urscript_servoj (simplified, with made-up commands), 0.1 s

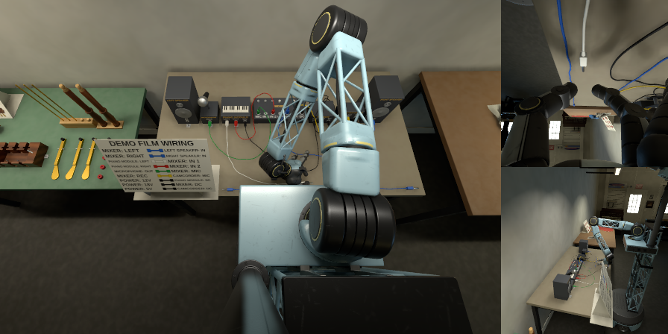R joints 6 81 22 136 69 -70 -52, 337 -61 78, 5 -65 -76, 100 5 2, 23, tips 0 -24 176, 30 124 157, 0 23 178, -30 122 159. Torso joints 780. Base. Head 0 69. Camera -4 203 1105, 36 0 -93, 0 -100 0
servoj([0.1016, 1.4173, 0.3770, 2.3776, 1.1974, -1.2296, -0.9009])
rq_move(216)
set_thumb([0.000, -0.024, 0.176])
set_index([0.030, 0.124, 0.157])
set_middle([0.000, 0.023, 0.178])
set_ring([-0.030, 0.122, 0.159])
set_torso([0.780])
set_base([0.000, 0.000, 0.0000])
set_head([0.0003, 1.2001])

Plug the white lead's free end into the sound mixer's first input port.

servoj([0.0936, 1.4408, 0.3699, 2.3573, 1.1906, -1.2279, -0.8956])
rq_move(233)
set_thumb([0.000, -0.021, 0.174])
set_index([0.030, 0.122, 0.159])
set_middle([0.000, 0.018, 0.176])
set_ring([-0.030, 0.123, 0.158])
set_head([0.0004, 1.1980])
